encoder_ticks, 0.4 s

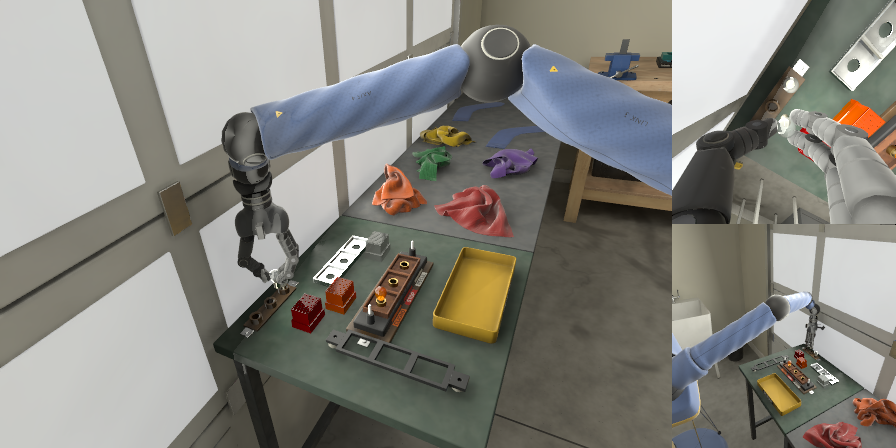R joints 118 1 -129 60 -71 43 -74, 959 9 901, -1 -1 -100, -77 -64 2, 12, tips 0 -18 176, 15 17 177, -15 16 177. Torso joints 475. Base. Camera 373 522 1465, 53 -68 -51, -82 -57 -9
3386,2062,578,2731,1237,2534,1210,12,0,-18,176,15,17,177,-15,16,177,475,0,0,2048

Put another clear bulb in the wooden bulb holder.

3350,2036,571,2676,1245,2528,1231,0,0,8,163,15,-4,168,-15,-4,169,475,0,0,2048
